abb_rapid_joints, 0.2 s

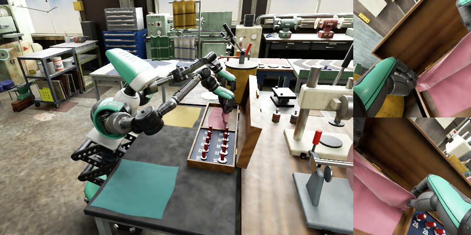R joints 137 33 -81 82 74 -85 47, 697 -113 108, 8 -1 -100, 100 2 8, 0, tips 14 40 126, 24 49 125, 7 53 127, -10 43 56, -22 42 51. L joints 130 26 -69 73 70 -85 32, 715 84 120, 8 0 -100, -97 22 -8, 0, tips 14 -46 122, 24 -53 126, 5 -52 125, -10 -43 56, -22 -42 51. Torso joints 40. Base. Camera 633 -1125 606, -16 87 -47, 99 16 -3
T_ROB_R: MoveAbsJ [137.4,32.8,-81.2,82.1,73.6,-84.9,47.3], vmax, fine, tool0;
T_ROB_R: g_MoveTo 0.0;
T_ROB_R: Set_thumb [14.4,39.9,125.7];
T_ROB_R: Set_index [23.8,49.2,125.4];
T_ROB_R: Set_middle [7.5,52.7,127.1];
T_ROB_R: Set_ring [-10.0,43.2,55.6];
T_ROB_R: Set_little [-21.8,41.6,50.6];
T_ROB_L: MoveAbsJ [130.3,26.2,-69.0,73.3,70.4,-85.2,32.2], vmax, fine, tool0;
T_ROB_L: g_MoveTo 0.0;
T_ROB_L: Set_thumb [14.5,-46.0,122.3];
T_ROB_L: Set_index [24.5,-53.3,126.1];
T_ROB_L: Set_middle [5.0,-51.6,125.4];
T_ROB_L: Set_ring [-10.2,-43.4,55.6];
T_ROB_L: Set_little [-21.9,-41.9,50.6];
Set_torso [40.1];
Set_base [0.0,0.0,0.0];

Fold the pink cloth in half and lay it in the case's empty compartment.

T_ROB_R: MoveAbsJ [137.4,34.2,-81.6,85.4,74.5,-85.7,49.2], vmax, fine, tool0;
T_ROB_R: Set_thumb [16.6,62.7,117.0];
T_ROB_R: Set_index [20.7,39.5,121.5];
T_ROB_R: Set_middle [5.4,40.6,121.1];
T_ROB_R: Set_ring [-10.3,42.7,55.6];
T_ROB_R: Set_little [-21.3,41.2,51.2];
T_ROB_L: MoveAbsJ [130.4,28.4,-70.2,77.4,71.9,-86.2,34.3], vmax, fine, tool0;
T_ROB_L: Set_thumb [16.5,-57.5,117.4];
T_ROB_L: Set_index [21.1,-42.1,121.7];
T_ROB_L: Set_middle [5.1,-44.3,121.4];
T_ROB_L: Set_ring [-10.2,-43.0,55.7];
T_ROB_L: Set_little [-21.4,-41.6,50.8];
